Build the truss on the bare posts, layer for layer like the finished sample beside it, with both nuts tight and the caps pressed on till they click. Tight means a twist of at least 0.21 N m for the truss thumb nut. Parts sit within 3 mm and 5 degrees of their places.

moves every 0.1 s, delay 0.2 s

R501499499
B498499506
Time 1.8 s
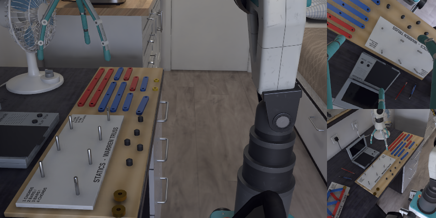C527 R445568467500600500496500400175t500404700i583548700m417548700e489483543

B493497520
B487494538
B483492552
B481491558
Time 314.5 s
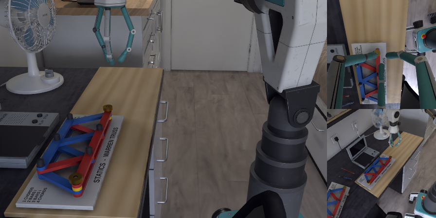C527 R466579482499600499582500442023t500482700i515509700m485508700e489517566

hold
hold
Rt500497500i503501500m497502500
Rt500492500i508504500m492505500
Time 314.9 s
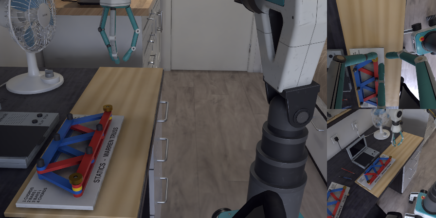C527 R468579486500600499582500442023t500482700i515509700m485508700e493518571

Rt500487500i512507500m488507500
Rt500484500i514508500m486508500
Rt500484500i515508500m485509500
Rt500484500i515509500m485509500
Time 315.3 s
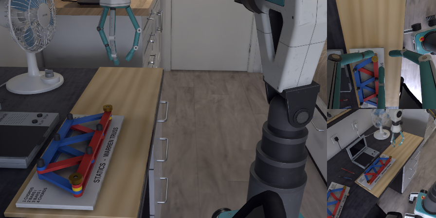C527 R468580486500600500582500442045t500471700i525515700m475514700e493518571

Rt500484500i515509500m485509500
Rt500483500i515509500m485508500
Rt500483500i515508500m485508500
Rt500483500i515508500m485509500
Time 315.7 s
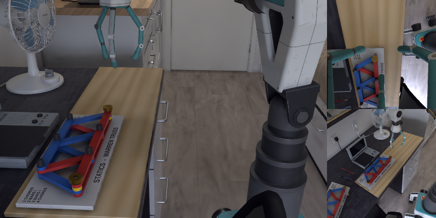C527 R468579486500600500582500442090t500449700i544526700m456526700e493518571

Rt500484499i515509499m485509499
Rt500484499i515509499m486509499
Rt500484500i515509500m486508500
Rt500483500i514508500m485508500
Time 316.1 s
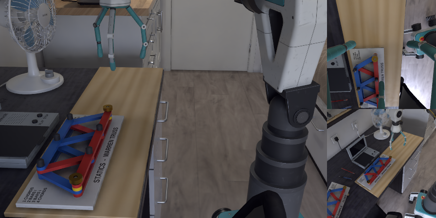C527 R468579486500600500582500442135t500426700i564537700m436537700e493518571

Rt500486500i512507500m488507500
hold
hold
hold
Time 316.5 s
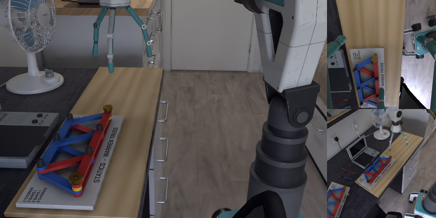C527 R468580486500600500582500442175t500404699i583548699m417548699e493518571

hold
hold
hold
hold
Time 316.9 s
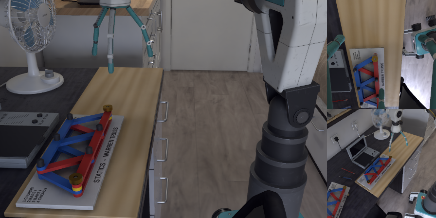C527 R468580486500600500582500442175t500403699i584549699m417548699e493518571

hold
hold
hold
hold
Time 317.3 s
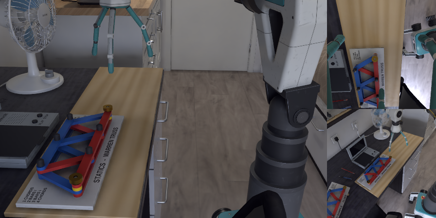C527 R468580486500600500582500442175t500403699i584549699m417548699e493518571

done
